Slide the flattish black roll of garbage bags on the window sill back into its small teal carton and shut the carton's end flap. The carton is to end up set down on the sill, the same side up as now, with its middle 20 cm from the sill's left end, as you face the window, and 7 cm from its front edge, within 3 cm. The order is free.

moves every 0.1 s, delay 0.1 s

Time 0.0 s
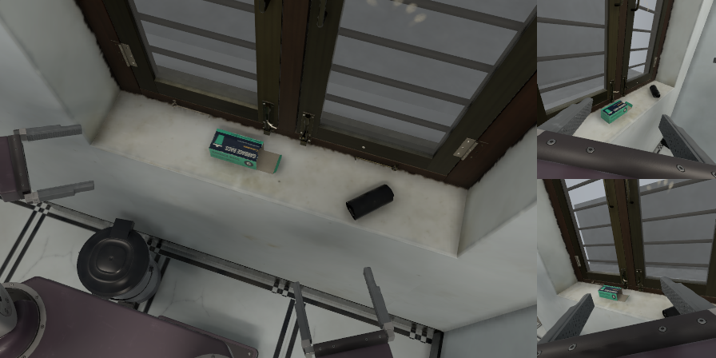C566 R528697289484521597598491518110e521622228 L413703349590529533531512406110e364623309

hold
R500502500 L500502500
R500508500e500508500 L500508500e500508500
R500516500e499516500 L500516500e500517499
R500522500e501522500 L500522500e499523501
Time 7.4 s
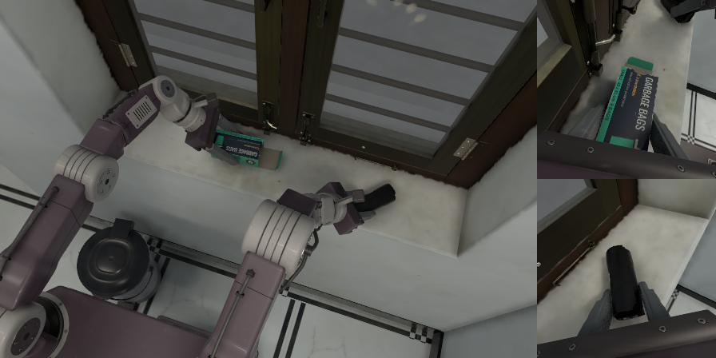C566 R562768347562572531544500410042e505664296 L482767386561579490484499401058e417695336

hold
R499499499500500500490
hold
L499499498501500500490
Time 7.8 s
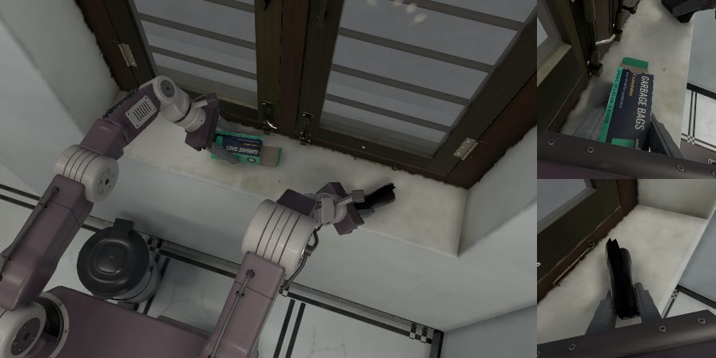C566 R562768347562572531544500410029e504664296 L482767386561579490484499401058e417695336

hold
hold
hold
hold
hold
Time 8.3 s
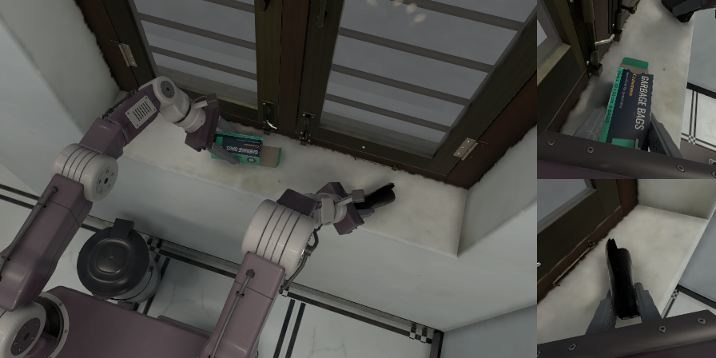C566 R562768347562572531544500410029e504664296 L482767386561579490484500401056e417694336

hold
hold
L499499499500500500504
hold
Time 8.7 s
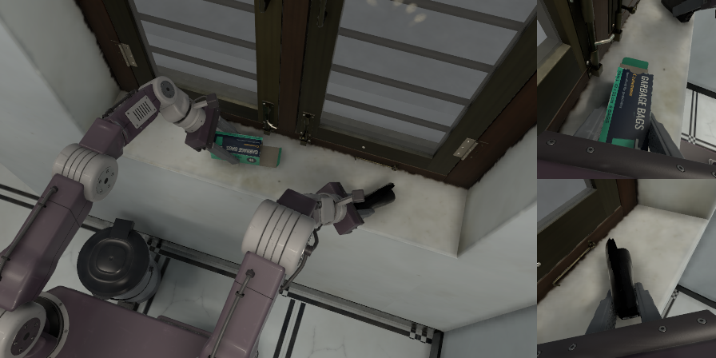C566 R562768347562572531544500410029e504664296 L482767386561579490484500401056e417694336

L499499498
hold
hold
hold
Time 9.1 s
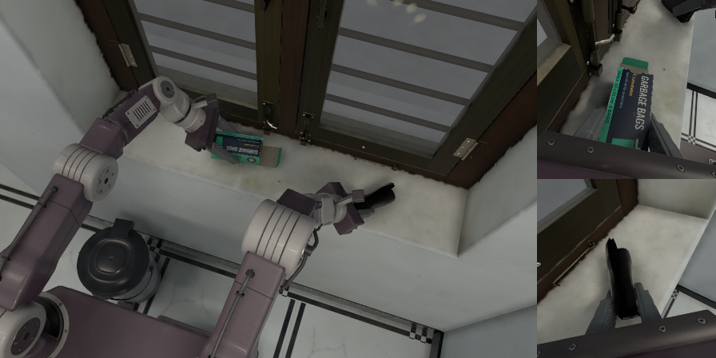C566 R562768347562572531544500410029e504664296 L482767386561579490484500401057e417694336

hold
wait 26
R499489501499492503500 L496491497
R498479504498485505500 L492483495
R495477503497483506500 L489482493502501501500
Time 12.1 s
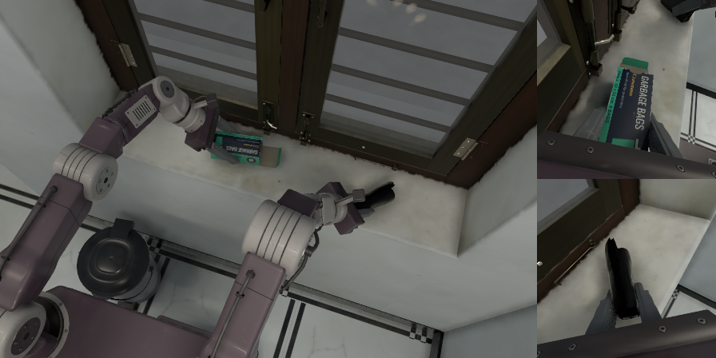C566 R562765348558574535551500414029e506660292 L482765385561579490484500401057e416689335

R492479503497483506500 L489485492503502502500
R489482504497482505500 L489489494505502502500
R488485504497482505500 L489492495506503502500
R486488505498482505500 L489493495506503503500
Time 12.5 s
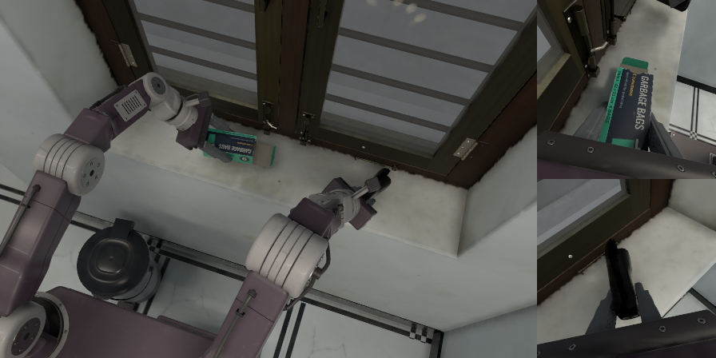C566 R558757350541580544572501430029e507653285 L477759383559580494482506402057e414677333

R485488505498482504500 L489493494506502503500
R483490503497483504500 L489493494507502503500
R482491503496483504500 L488493494507503503500
R481492503497482503500 L488492494507503503500
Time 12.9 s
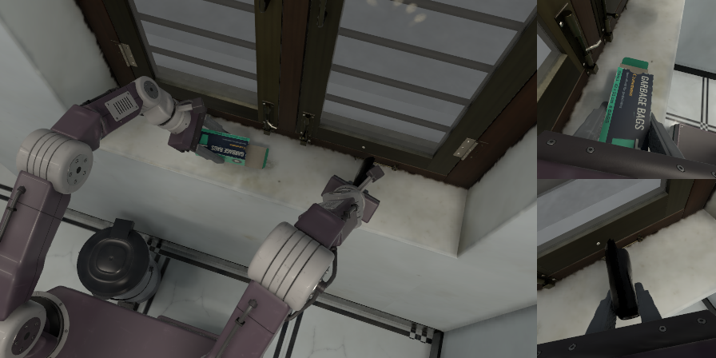C566 R552752352524584549587504451029e508651281 L473757381556583500478515404057e413668329

R481493504497482503500 L488492494507502503500
R480493505497482503500 L489493494506502503500
R479494504497481503500 L489493495506503503500
R479494504498481503500 L489493495507503503500
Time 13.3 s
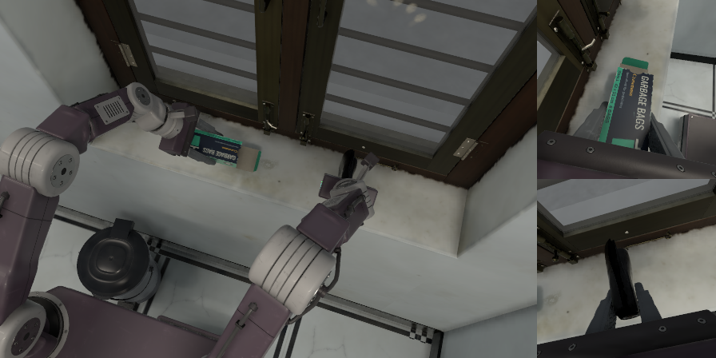C566 R544750354507587549597506476029e509651281 L468754379552585507474524406057e411660324

R479495504498482503500 L489493495507502503500
R479496504498482503500 L492495496
R479496503498482503500 L496497498501501501500
R479496503498482503500
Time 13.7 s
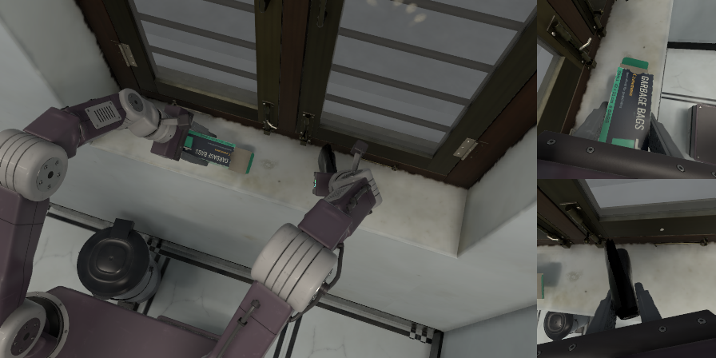C566 R535748356490589545600509503029e509653283 L465752378550586512470530409057e410656321

R478497504498482503500 L500500499
R479497503498481502500
R479497502498481502500
R479497502498482502500
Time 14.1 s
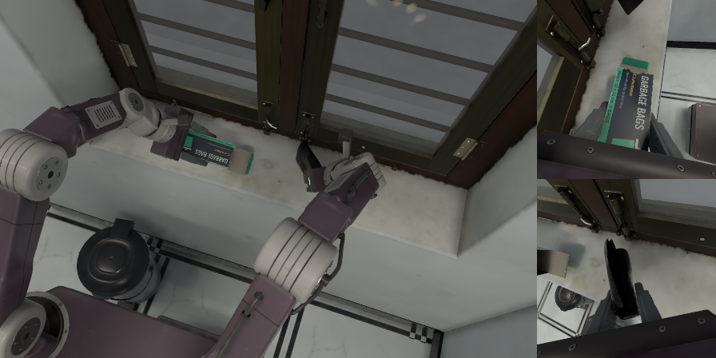C566 R526747358476590537594513530029e510657287 L465752378550586512470530409057e411656321

R479498502498482502500
R479498502499482501500
R479498502499482501500
R479498501499481501500
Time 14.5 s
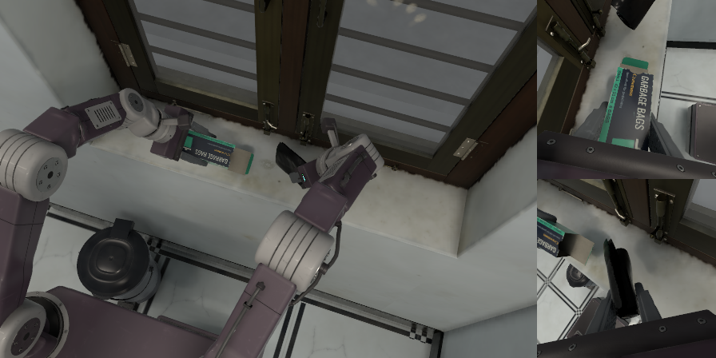C566 R517746359465590527583516554029e509662291 L465752378550586512470530409057e411656321

R480499501499481501500
R480499501499482501500
R480499500499482501500 L499499499
R480498500499482500500
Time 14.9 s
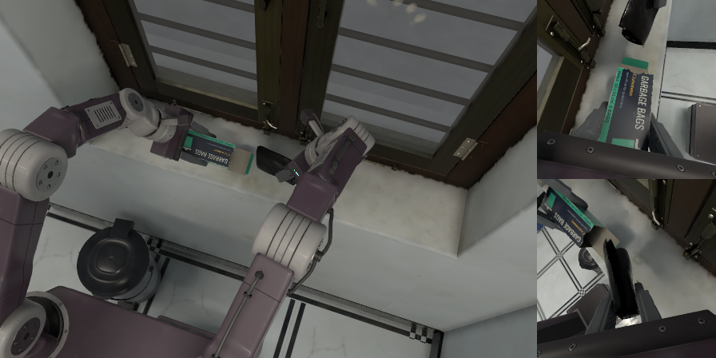C566 R509746360459590514564518574029e508669297 L465752378550586512470530409057e410656321

R481498500500482500500
R487499499500488500500
hold
hold
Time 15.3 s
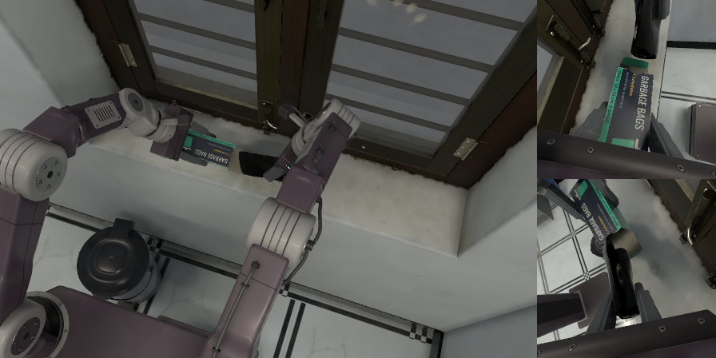C566 R503746361457590504547519586029e506673300 L465752378550586511470530409057e410656321

hold
hold
R499499499
hold
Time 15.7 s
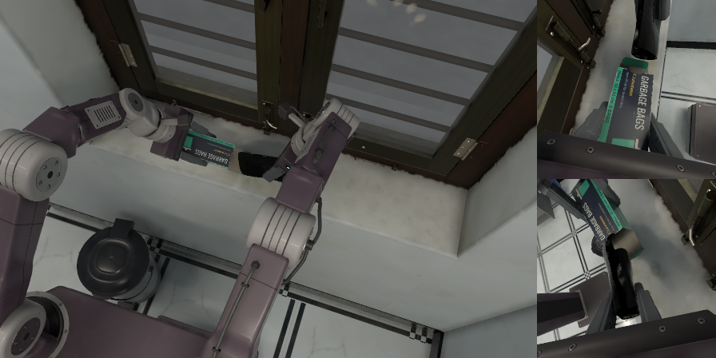C566 R503746361457590504548519586029e506673300 L465752378550586512470530409057e410656321

hold
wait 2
R497501504500499501500 L499499499499500499500
R495504509500498503500 L499499499499500498500
R495510510 L500499499498501498500
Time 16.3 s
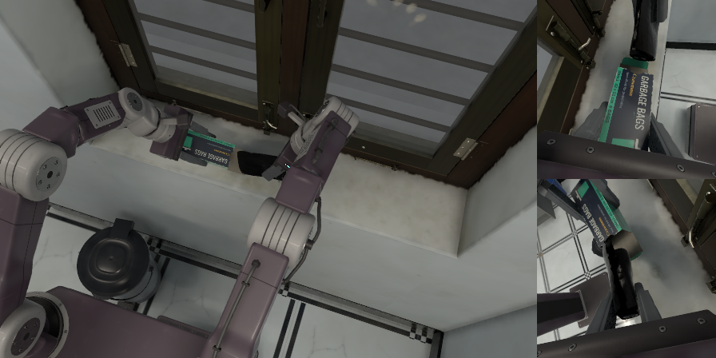C566 R502747363455589503546520587029e506679302 L465752378551585511470529409057e410656322

R496515508499500501500 L500499498498501498500
R497514505498501499500 L500499498498501498500
R498511502498501498500 L500499498498501498500
R498507500499501497500
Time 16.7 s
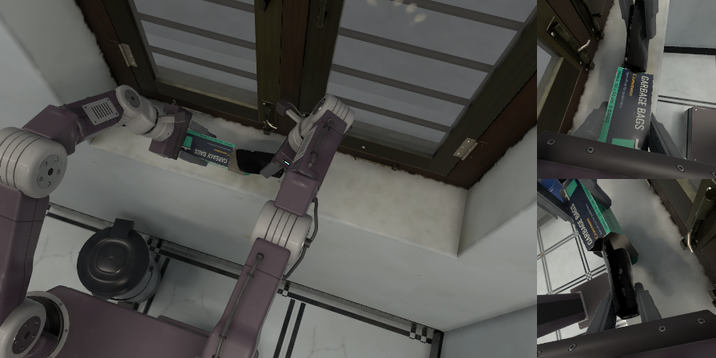C566 R501753366456590501547522586029e506692306 L465752377553584507469527409057e409658323

R498503499498501495500 L499499499499500499500
R496495498497502491500 L499498499499500499500
R492490497496503489500 L500499499499500499500
R490487497496504488500
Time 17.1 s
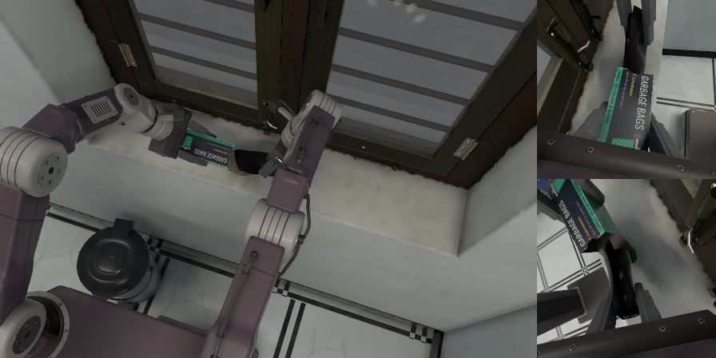C566 R500752366466594499552520583029e501685306 L465752377554584506469526408057e409658324

R489488498497503489500 L499499498
R492492498498501493500
hold
hold
